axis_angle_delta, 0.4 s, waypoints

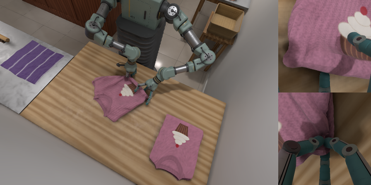R 397 90 37, 12 -7 -99, -99 -5 -12, 4, tips 0 -10 146, 2 4 147, -13 8 145. L 491 245 27, 57 -42 -71, 20 -77 61, 89, tips 0 50 146, 79 -46 142, -14 -8 147. Base. Camera 963 391 1003, -43 -15 -89, -45 89 7

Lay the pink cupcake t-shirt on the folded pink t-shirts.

right position: 0.0 0.0 0.0; gripper: 2.3; thumb: 0.0 2.3 -1.5; index: -2.9 -1.9 -2.7; middle: 2.6 -1.6 -2.0
left position: -0.2 -1.1 0.0; gripper: 8.9; thumb: 0.0 0.0 0.0; index: 0.0 0.0 0.0; middle: 0.0 0.0 0.0
base: 0.0 0.0 0.0
